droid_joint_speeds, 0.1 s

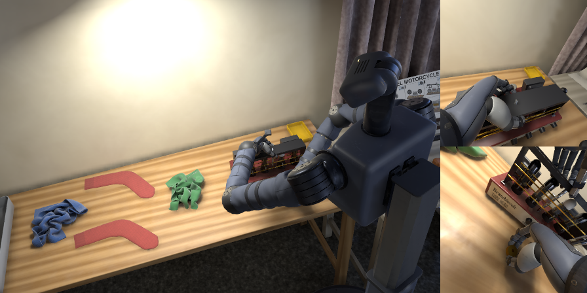R joints 64 0 -127 82 -151 74 -49, 443 15 16, 0 0 -100, 96 -28 0, 20, tips 14 28 124, 24 63 125, 6 64 125, -11 43 56, -22 42 51. L joints 48 22 -67 74 71 -33 30, 583 -47 169, -21 -61 -77, -94 33 0, 53, tips 16 -12 125, 21 -81 126, 4 -80 126, -12 -77 122, -27 -80 109. Torso joints 859. Base. Camera -535 829 1455, 66 -37 -66, -56 -82 -11

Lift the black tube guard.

[0.00, 0.00, 0.00, 0.00, 0.00, 0.00, 0.00, 0.77, -0.001, -0.042, 0.006, -0.002, 0.019, 0.009, 0.000, 0.027, 0.007, 0.000, 0.000, 0.000, 0.000, 0.000, 0.000, 0.00, 0.00, 0.00, -0.01, 0.01, 0.00, -0.01, 0.63, 0.006, -0.070, -0.015, -0.005, 0.040, -0.001, 0.000, 0.024, -0.001, 0.000, 0.000, 0.000, 0.000, 0.000, 0.000, 0.000, 0.000, 0.000, 0.00]
